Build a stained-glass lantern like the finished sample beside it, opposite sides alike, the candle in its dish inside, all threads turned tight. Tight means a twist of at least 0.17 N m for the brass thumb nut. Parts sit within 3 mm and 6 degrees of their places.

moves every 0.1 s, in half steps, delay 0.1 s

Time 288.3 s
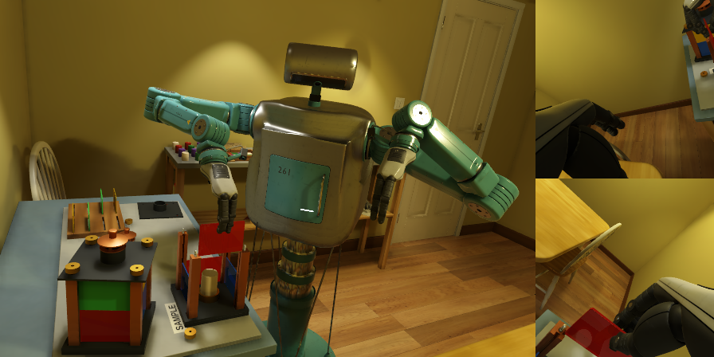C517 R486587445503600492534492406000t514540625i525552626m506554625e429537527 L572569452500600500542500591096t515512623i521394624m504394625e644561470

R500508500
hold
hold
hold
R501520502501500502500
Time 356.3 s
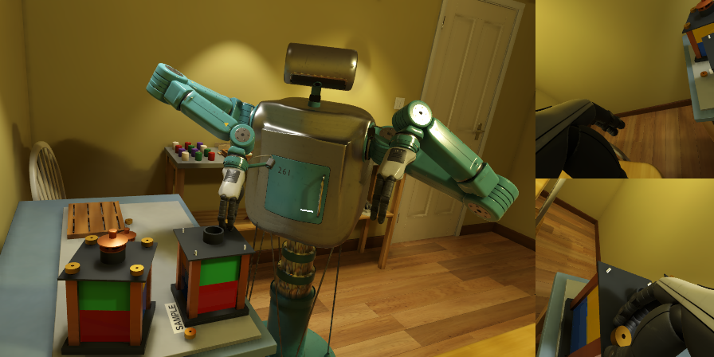C517 R487599477500600501489501401024t515526624i524565626m506566626e431522530 L572569452500600500542500591096t515512623i521394624m504394625e643561470

R500500500499414498500e479484543
R499500498502424499500
R500500497502432499500
R500498497499442498500
R500498497497446500500i500502500m500502500e483538501
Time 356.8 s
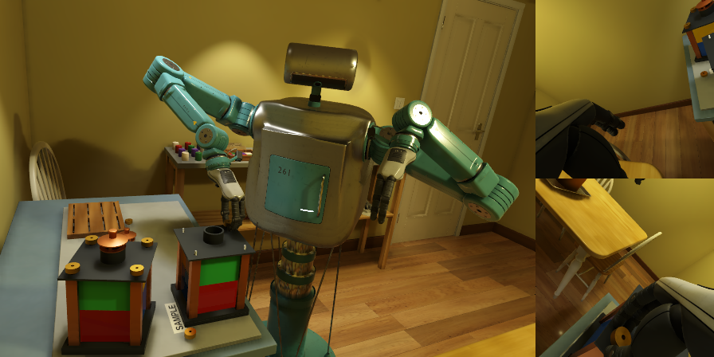C517 R487599477500600501559501419024t515527624i524565626m506566625e426517540 L572569452500600500542500591096t515512623i521394624m504394625e643561470

R500500497498446501500e467578501
R497502500500438500500
R498502501500426500500
R501502502500416500500
R503500500500404500500
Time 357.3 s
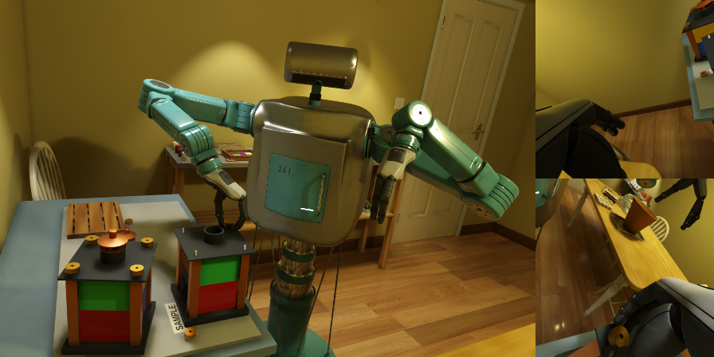C517 R487599477499600500594501465026t516526624i524567626m506568625e421533539 L572569452500600500542500591096t515512623i521394624m504394625e644560471

R502500499500394500500e544536430
R502500499500390500500
R502500499500388500500e569512423
R500500500498388501500
R500500500498388501500e579498435
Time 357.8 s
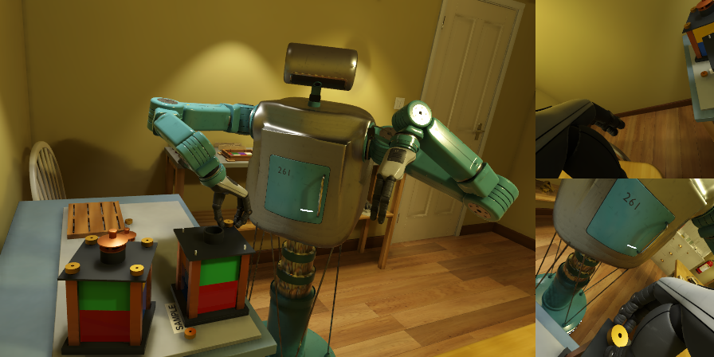C517 R487599477501600500581499558026t516526624i524567626m506568625e433543522 L572569452500600500542500591096t515512623i521394624m504394625e643561470

R500500500500388503500
R500500500498388504500e574490452
R500502500498388504500e564470468
R499500498497388503500
R499500498498388501500e537470488
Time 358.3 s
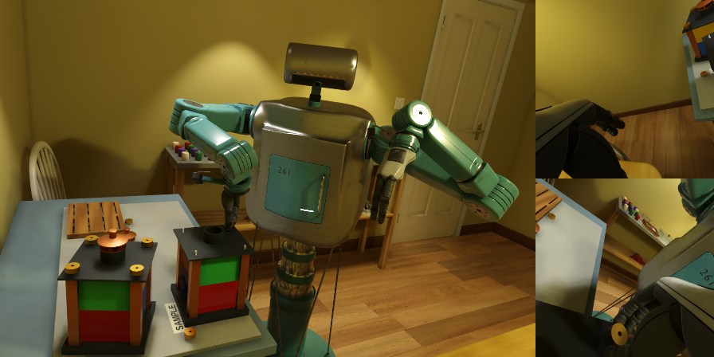C517 R487599477501600500492500600026t515526624i524567626m506568625e452541509 L572569452500600500542500591096t515512623i521394624m504394625e643561470

R499500498498396501500m500499500e526470491
R500498500500434503500
R500500500
R499500498500496500500
hold
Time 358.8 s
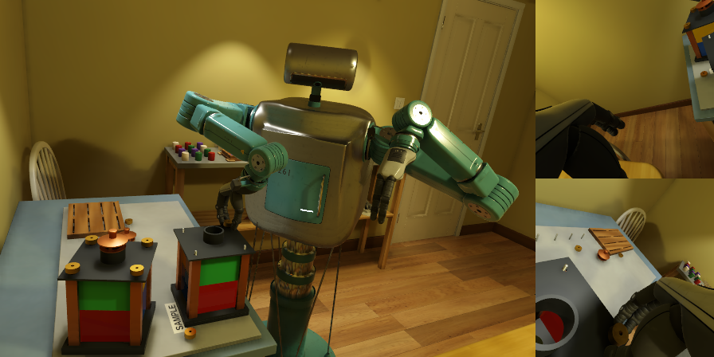C517 R487599477500600500437500577025t515527624i524567626m506567625e457535507 L572569452500600500542500591096t515512623i521394624m504394625e643561470

hold
R500500500500516500500t500502500i500496500m500497500e501494502
R500500500500536500500t500504500i500494500m500495500
R500500500500564500500i500496500m500495500
R501502502500588500500t500504500i500500499m500500499
